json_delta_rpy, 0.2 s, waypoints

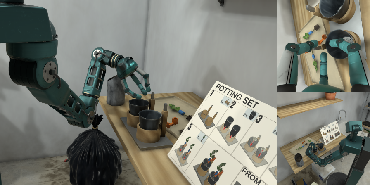R 508 -31 1027, 23 -67 -70, -15 69 -71, 33, tips 0 -24 152, 22 13 152, -22 12 152. Base. Camera -228 -717 1367, 68 66 -32, 71 -70 7

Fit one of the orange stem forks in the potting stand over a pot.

{"arm": {"position": {"x": 42.7, "y": 4.8, "z": 4.8}, "rotation": {"roll": 5.3, "pitch": -9.7, "yaw": 0.6}, "grip": 0.23, "thumb": {"thumb_x": 0.0, "thumb_y": -0.4, "thumb_z": 0.0}, "index": {"index_x": 0.2, "index_y": 0.0, "index_z": -0.1}, "middle": {"middle_x": -0.6, "middle_y": 0.4, "middle_z": -0.4}}}
